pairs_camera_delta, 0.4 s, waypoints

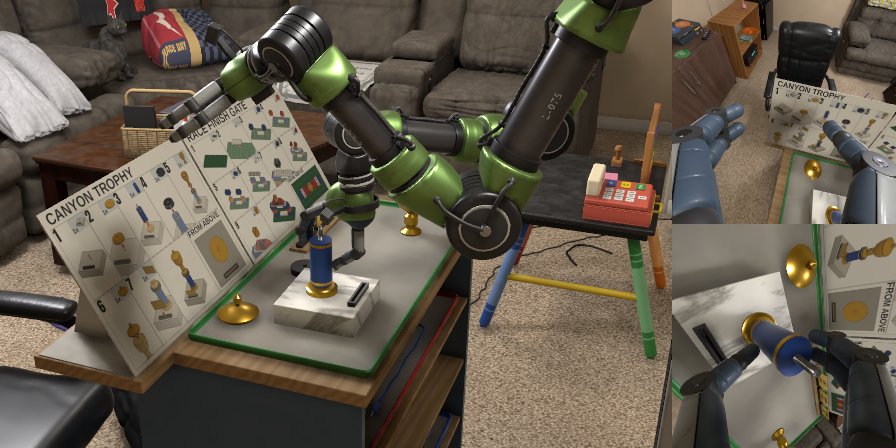R -24 44 1568, -44 68 58, -75 -64 19, 54, tips 0 -36 146, 12 35 147, -12 35 147. L -215 -156 1288, -80 46 39, 20 -41 89, 87, tips 0 53 146, 12 -51 147, -12 -52 147. Base. Camera 1614, -1 -91 -41

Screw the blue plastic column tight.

R: position x=-2 y=-1 z=+2 rotation rx=-0.4 ry=-53.7 rz=-24.1 grip=+1 thumb thumb_x=+0 thumb_y=+0 thumb_z=+0 index index_x=+0 index_y=+0 index_z=+0 middle middle_x=+0 middle_y=+0 middle_z=+0 | L: position x=-1 y=+0 z=+0 grip=+1 thumb thumb_x=+0 thumb_y=+0 thumb_z=+0 index index_x=+0 index_y=+0 index_z=+0 middle middle_x=+0 middle_y=+0 middle_z=+0 | base forward=+0 left=+0 turn_left=+0.0
